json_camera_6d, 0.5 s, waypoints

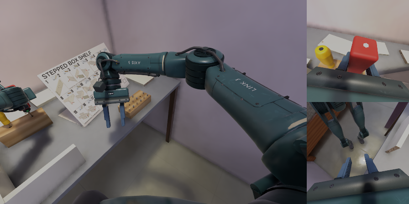R -132 74 505, 8 99 15, -99 9 -11, 40. L -587 -9 625, -64 2 77, 66 -50 56, 42. Base. Head -22 42. Camera 579, 0 -74 -67
{"right": {"position": [-0.132, 0.074, 0.505], "rotation": [0.118, 0.138, -0.983, -0.990, 0.095, -0.106], "gripper": 0.040}, "left": {"position": [-0.587, -0.009, 0.625], "rotation": [-0.396, -0.865, -0.308, 0.657, -0.501, 0.563], "gripper": 0.042}, "base": [0.000, 0.000, 0.000], "head": [-0.382, 0.733]}

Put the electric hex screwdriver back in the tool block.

{"right": {"position": [-0.132, 0.074, 0.505], "rotation": [0.116, 0.138, -0.984, -0.990, 0.092, -0.104], "gripper": 0.040}, "left": {"position": [-0.587, -0.001, 0.631], "rotation": [-0.394, -0.865, -0.309, 0.657, -0.501, 0.564], "gripper": 0.032}, "base": [0.000, 0.000, 0.000], "head": [-0.382, 0.733]}
